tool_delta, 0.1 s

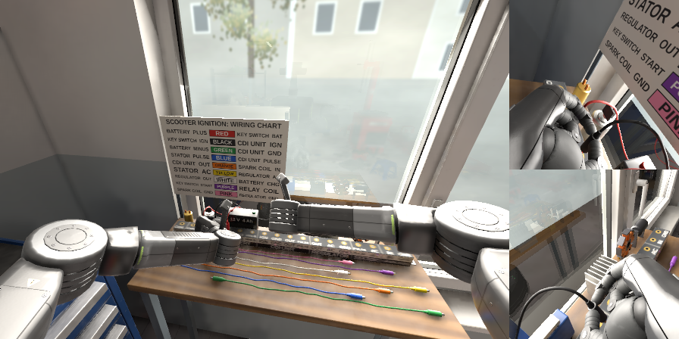R 151 432 517, -9 77 64, 99 0 15, 1, tips 18 34 106, 19 57 108, 7 45 65, -10 42 58, -22 41 52. L -137 472 579, 19 44 88, 98 1 -22, 1, tips 17 -35 106, 18 -57 107, 7 -44 64, -10 -42 57, -22 -42 52. Base. Camera 547, 0 43 90, 100 0 0

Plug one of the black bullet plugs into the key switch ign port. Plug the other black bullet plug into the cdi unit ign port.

R500501500500500500499t500504498i500497499m500500500r500500500l501499500 L500500500500500500499t500498499i500503498m500500500r500500500l500500500 B500500500
